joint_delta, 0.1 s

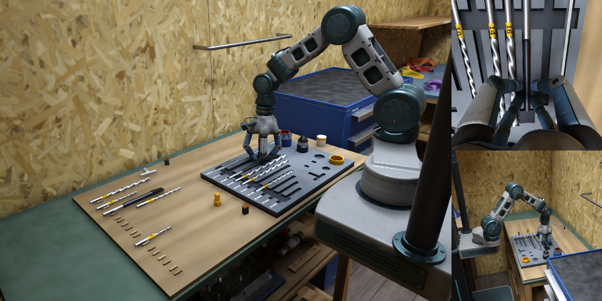R joints 67 -78 33 103 -6 43 61, 514 -50 51, 0 8 -100, 70 -71 -5, 26, tips 0 -23 157, 23 0 157, 0 23 158, -22 0 157. Torso joints 580. Base. Camera -178 757 567, 67 -62 -42, -69 -73 -3

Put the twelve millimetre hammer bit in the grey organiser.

R496501490498499512505501t500499501i500500500m500500500r499500500 B500500500
